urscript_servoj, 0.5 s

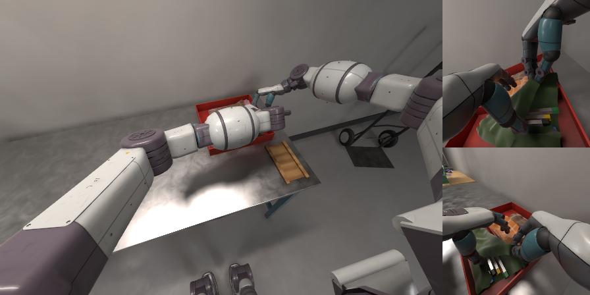R joints 91 57 -94 69 139 -55 -42, 740 -367 95, -32 40 -86, 78 63 0, 0, tips 22 54 151, 32 70 154, 6 67 153. L joints 80 -6 -90 77 12 -96 104, 699 -293 69, 24 1 -97, -91 -33 -23, 100, tips 21 2 154, 30 -118 155, 6 -118 155. Torso joints 512. Base. Head -14 54. Camera 164 -18 672, 56 -14 -81, -25 -97 0
servoj([1.5943, 1.0008, -1.6461, 1.2029, 2.4253, -0.9527, -0.7263]) # right
rq_move(255) # right
set_thumb([0.022, 0.054, 0.151]) # right
set_index([0.032, 0.070, 0.154]) # right
set_middle([0.006, 0.067, 0.153]) # right
servoj([1.3955, -0.1132, -1.5706, 1.3505, 0.2074, -1.6750, 1.8179]) # left
rq_move(42) # left
set_thumb([0.021, 0.002, 0.154]) # left
set_index([0.030, -0.118, 0.155]) # left
set_middle([0.006, -0.118, 0.155]) # left
set_torso([0.512])
set_base([0.000, 0.000, 0.0000])
set_head([-0.2502, 0.9512])

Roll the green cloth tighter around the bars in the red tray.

servoj([1.5920, 0.9996, -1.6459, 1.2000, 2.4269, -0.9541, -0.7285]) # right
set_thumb([0.025, 0.077, 0.140]) # right
set_index([0.029, 0.049, 0.145]) # right
set_middle([0.007, 0.059, 0.149]) # right
servoj([1.4087, -0.1010, -1.5709, 1.3203, 0.2207, -1.6336, 1.8078]) # left
set_middle([0.006, -0.119, 0.155]) # left
set_head([-0.2481, 0.9511])
